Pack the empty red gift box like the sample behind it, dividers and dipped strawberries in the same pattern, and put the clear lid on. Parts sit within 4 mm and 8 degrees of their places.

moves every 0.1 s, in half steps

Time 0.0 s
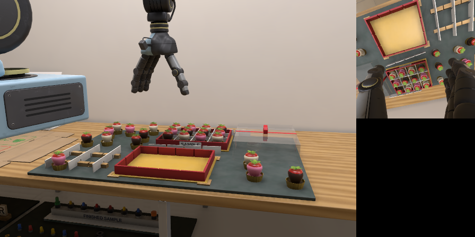C512 R483527514500600500417500555152t500408676i530590678m500590678r470590678e461376435

hold
Ri500503499r500503499
Ri500513494r500513494
Ri500520490r500520490
Ri500528483r500528483
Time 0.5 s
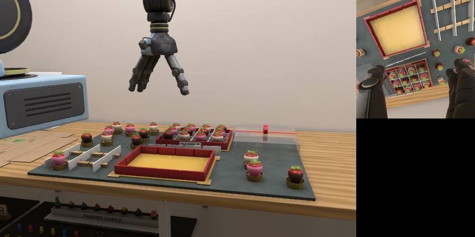C512 R483527514500600500417500555152t500408676i530606671m500590678r470606671e461376435

Ri500521485r500521485
Ri500511491r500511491
Ri500505496r500505496
hold
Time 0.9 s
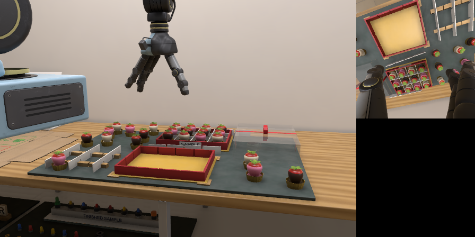C512 R483527514500600500417500555152t500407676i530619662m500590678r470619662e461376435

Ri500507494r500507494
R507504511500498502500t500504500m500497500
R518508530502496502500t500507500m500493500
R534514552503492504500t500510500m500490500
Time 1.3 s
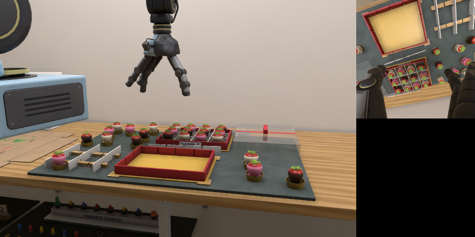C512 R486528518499600501416498554149t500413676i530625657m500584679r470625657e464378436

R542518570505490507500t500510499m500490499
R549522578505488509500t500510499m500490499
R552524585505488509500t500508500m500490500
R552524585505486509500t500506500m500490500
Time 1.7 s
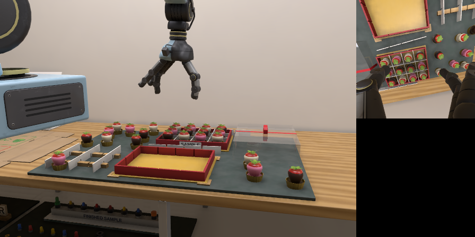C512 R496533535492600503411491545124t500424676i530625657m500571678r470625657e476390444

R550524585505486509500t500506500m500489500
R550524585505488509500t500507500m500489500
R550524585505488509500t500508500m500489500
R552524585505488509500t500508499m500489500
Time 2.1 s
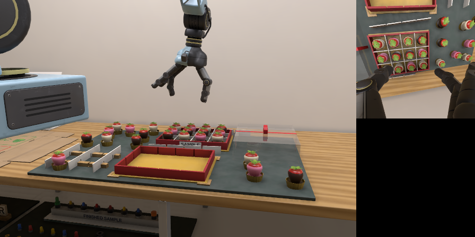C512 R507537553485599505408484536103t500432676i530625657m500558678r470625657e488407454

R550524585507488507500t500508500m500488500
R548524582505488507500t500508500m500488500
R547522578505488507500t500509500m500488500
R538520567503490506500t500510500m500489500
